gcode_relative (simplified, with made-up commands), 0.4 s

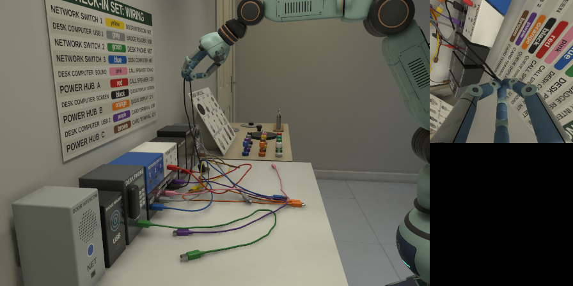R 667 -15 353, 75 -6 -66, 66 -6 75, 1, tips 0 -7 149, 7 5 148, -7 5 149. Base. Camera 393 1000 381, 18 -96 -22, -98 -19 -1

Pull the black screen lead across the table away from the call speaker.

G91 G1 X2.3 Y23.8 Z8.4 A0.0 B0.0 C0.0 S2.7
